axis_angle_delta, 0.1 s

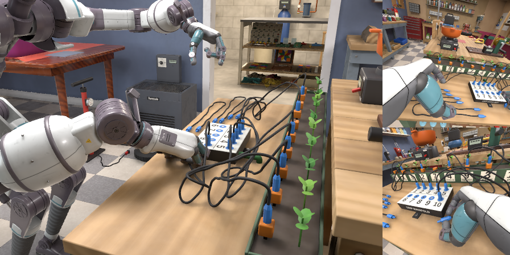R 775 -111 0, -4 64 -76, 100 8 1, 9, tips 25 36 133, 26 77 135, 8 54 93. L 691 286 192, 18 -62 -76, -96 -28 0, 50, tips 21 -9 153, 21 -106 154, 8 -54 93. Base. Camera 1084 -857 409, -35 86 -37, 93 37 0

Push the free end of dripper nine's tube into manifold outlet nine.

right position: 0.1 0.0 -0.3; rotation: 0.40 -0.90 -0.17 0.1; gripper: 0.4; thumb: -0.1 0.3 0.0; index: 0.1 -0.5 0.0; middle: 0.0 0.0 0.0
left position: 0.1 0.0 0.0; gripper: 5.0; thumb: 0.1 0.0 0.0; index: 0.0 0.0 0.0; middle: 0.0 0.0 0.0
base: 0.0 0.0 0.0
